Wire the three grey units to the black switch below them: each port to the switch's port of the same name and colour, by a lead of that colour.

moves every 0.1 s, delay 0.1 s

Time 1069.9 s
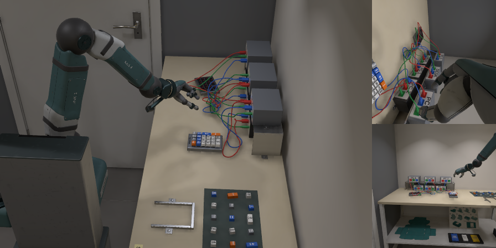C537 R511732603575567500509490599026t515518624i515576625m506543574e428632533

R510502518499498500500
R517504530499497500500t500505500i499495500
R522505539499497500500t500504500i500495500
R527506547498496499500
R530507553498496499500t500499500i500498500
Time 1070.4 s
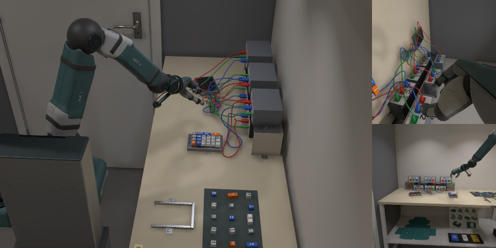C537 R518733613575567501506492599018t515524624i515570626m506543574e434636541

R531507556498496499500t500509498i501489497m500500499
R530507557498496499500t500502500i500499500m500500501
R530507557498496499500t501509498i501491498m500500499
R530507557498496499500t500497501i499504501m500500501
R530507557498496499500
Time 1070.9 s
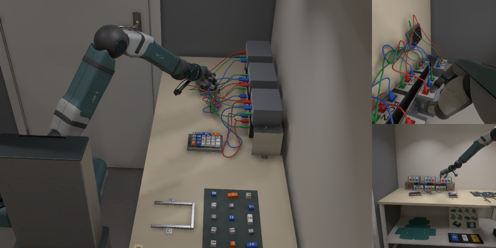C537 R534737641575566503499496600009t515529623i516564625m506543574e449649558

R530508556498496499500
R530511547t500498501
R529515535500499499500
R524516520500500499500
R518515507500501499500
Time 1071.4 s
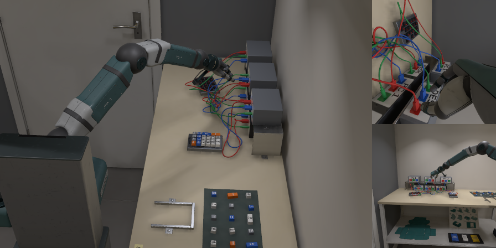C537 R550742665575566504495500600014t515526625i515566625m506543574e460672573

R510510501
hold
hold
hold
R502505500
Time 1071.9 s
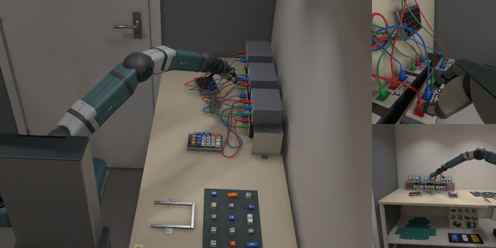C537 R555747667576565503495500600014t515526625i515566625m506543574e463680575

R505511500
R507514500500501500500
R507512501
R504508500
hold
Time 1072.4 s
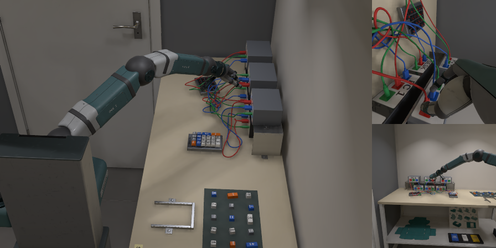C537 R558751667576565503496500600014t515526625i515566625m506543574e465684576

hold
hold
R500500501t500507500i500496501
hold
Rt500506500i500495500
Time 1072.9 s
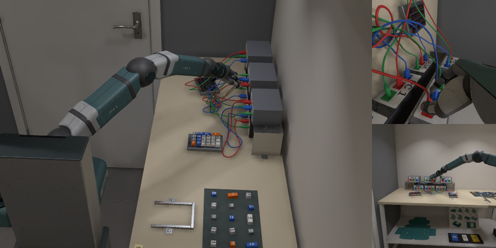C537 R558752667576565503496500600010t515529625i515565626m506543574e465685576

Rt500506500i501492500
R503500500t500505500i501493500
R507500499500501500500t499502499i500497499
R508500499t500510497i501489496m500500499
R507500499t499502500i500499500m500501500
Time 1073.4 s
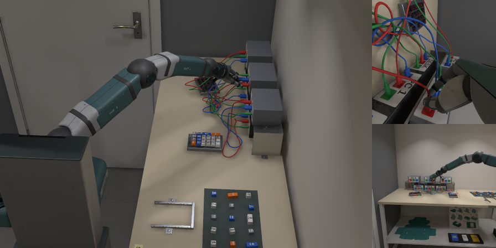C537 R560752667576565502497500600000t517537624i516556625m506543574e466687576

R507499499500501500500t499505498i501494498m500500499
R509499499t500515494i503484493m500500497
R510500499t500523490i504476489
R512501497501501499500t500521491i504479490m500500497
R513501497t500524489i504476488m500500497
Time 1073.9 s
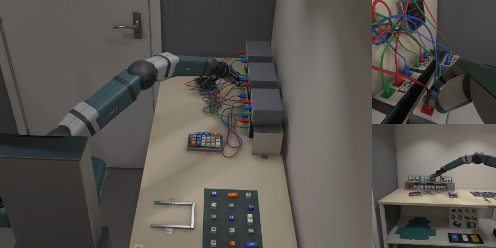C537 R560752667575566502498500600000t519539624i517554625m506543571e467688576

R515501496500501500500t499523490i503477489m500500497
R515501496500501500500t499522491i504478490m500500497
Rt499520492i503480491m500500497
Rt498519493i502481492m500500497
Rt499517494i503484493m500500497
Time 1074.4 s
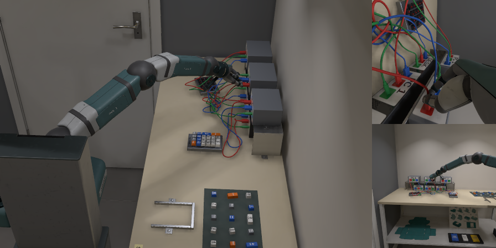C537 R560752667575566501498500600000t519539624i517553625m506544567e467688576

R514501496t498515495i502485494
R507503498500500499500t495508496i498490495m500500501
R499503501500499499500t492495500i494500498m500500506
R499502501t494487501i496509500m500501508
R500500501t495486501i497512500m500500506
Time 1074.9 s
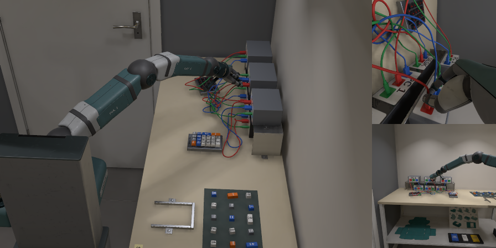C537 R560752667576565502498500600000t519539623i518556625m506543568e466687576

Rt495485502i497513501m500500505
R500500502500500500500i497508500m500500502
R498500502t499499500i499501500
hold
Rt501502500i501498500
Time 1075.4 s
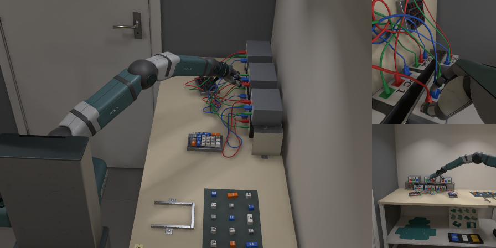C537 R560752667576565502497500600015t514526624i515568625m506544574e466687576

hold
R501500499i500499500
hold
R502499498
R502499498
hold
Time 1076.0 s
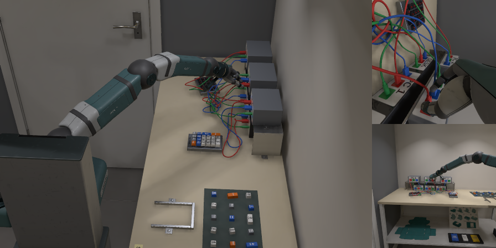C537 R560752667576565502497500600013t515527624i515567625m506544574e466687576

hold
hold
R496493500
R490486500500499500500
R483478501500498500500
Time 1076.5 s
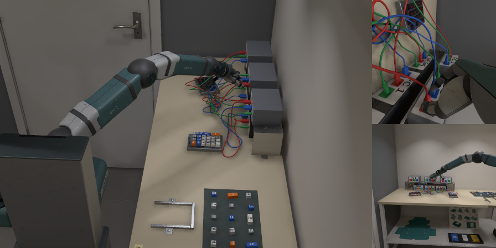C537 R559749667576565503497500600013t515527624i515567625m506544574e465684576

R479476501500498500500
R481478501500498500500
R485483500
R492491500
hold
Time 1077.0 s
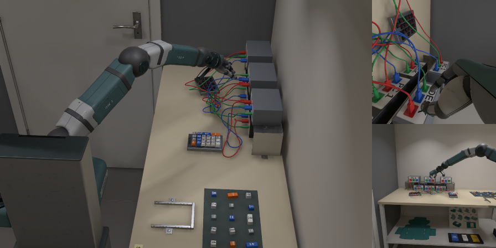C537 R551739667576565505494499600013t515527624i515567625m506544574e460673574

hold
R500500500500500500500
R499500502t500498500i500502500
R499500509500499500500
R499503517t500498500i500502500
R504508521501499500500
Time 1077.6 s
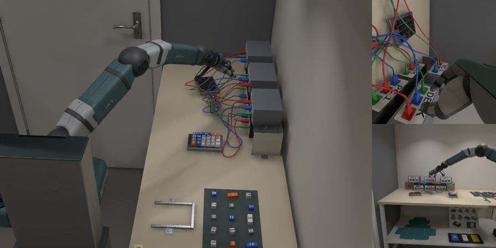C537 R551740671575565506493499600016t515525624i515568625m506544574e461676575

R509513521
R513516514
R513515506501501500500
R509509500
hold
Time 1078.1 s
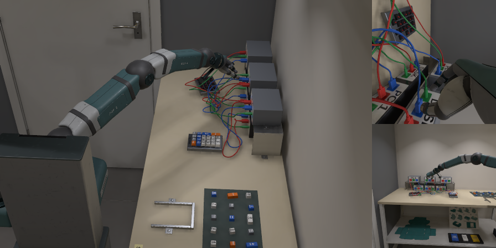C537 R556746676575566506494498600017t515525624i515569625m506544574e464689579

hold
hold
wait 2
R499500501
hold
hold
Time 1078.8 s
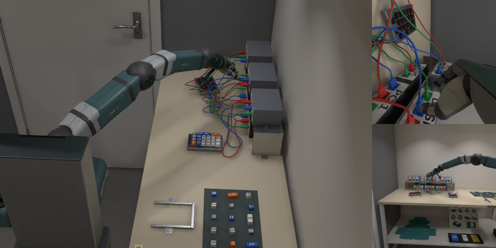C537 R556746677575565506494498600017t515525624i515569625m506544574e464690580

hold
R503506500
R506511501
R508515501500501500500
R507514501
hold
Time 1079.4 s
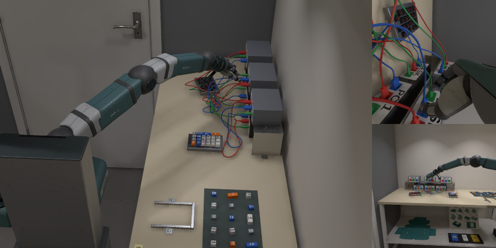C537 R558750677575565506494498600017t515525624i515569625m506544574e465695580

R501503500
R500500500
hold
hold
R500499500t500506500i500495500
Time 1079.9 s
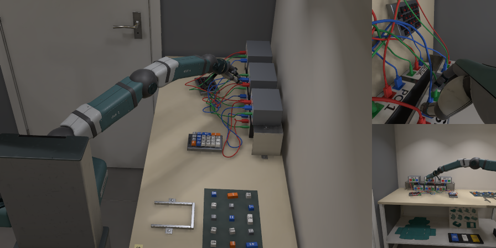C537 R559752677576565505494498600017t515525624i515569625m506544574e466698580

R499497500
Ri500495500
Rt500504500i500495500
Rt500504500i500495500
R501500500t500504500i501495500
